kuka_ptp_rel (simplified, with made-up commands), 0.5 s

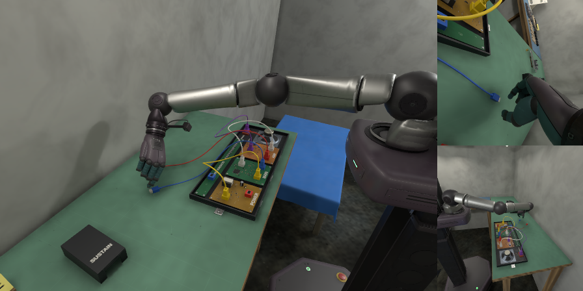R joints 23 101 89 38 -52 77 -127, 704 99 46, 34 25 -91, -59 81 0, 16, tips 15 25 125, 15 69 125, 6 43 74, -10 41 66, -21 39 59. Torso joints 799. Base. Camera 362 635 557, 19 -82 -53, -97 -25 4

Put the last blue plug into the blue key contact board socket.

PTP_REL {A1 -0.85, A2 -0.32, A3 -0.58, A4 -2.74, A5 0.67, A6 6.76, A7 -7.75}
GRIP(15.7)
